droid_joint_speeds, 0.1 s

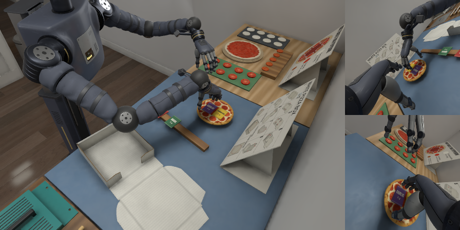R joints 61 12 -55 70 62 -68 -16, 630 28 80, 1 0 -100, 50 87 0, 80, tips 15 -1 124, 21 95 125, 4 94 126, -13 95 122, -28 95 107. L joints 41 44 -27 96 86 -62 -32, 590 187 152, 20 -30 -93, -51 78 -36, 96, tips 15 12 123, 21 -105 124, 4 -107 125, -13 -107 122, -28 -104 102. Torso joints 719. Base. Camera 615 -795 821, -12 68 -72, 98 20 3

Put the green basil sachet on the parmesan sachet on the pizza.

[-0.41, 0.62, 0.04, 1.15, -0.14, -0.13, 0.50, 0.17, 0.000, 0.000, 0.000, 0.000, 0.000, 0.000, 0.000, 0.000, 0.000, 0.000, 0.000, 0.000, 0.000, 0.000, 0.000, -0.01, 0.01, 0.01, -0.01, 0.03, 0.00, -0.03, 0.00, 0.000, 0.000, 0.000, 0.000, 0.000, 0.000, 0.000, 0.000, 0.000, 0.000, 0.000, 0.000, 0.000, 0.000, 0.000, 0.001, 0.000, 0.000, 0.00]
